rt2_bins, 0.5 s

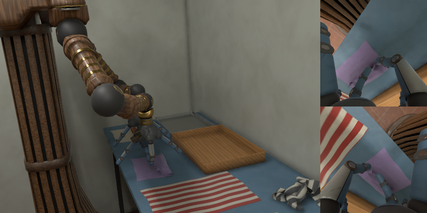R 351 -278 88, 0 0 -100, 0 100 0, 28, tips 0 -24 179, 146 0 157, 0 24 179, -146 0 157. L 360 -56 90, 0 0 -100, 0 100 0, 28, tips 0 24 179, 146 0 157, 0 -24 179, -146 0 157. Base. Camera 98 -1669 725, 22 94 -26, 97 -25 -8

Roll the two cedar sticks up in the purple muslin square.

0 117 131 122 128 128 128 218 128 128 128 128 128 128 128 128 128 128 128 128 118 127 121 128 128 128 219 128 128 128 128 128 128 128 128 128 128 128 128 128 128 128
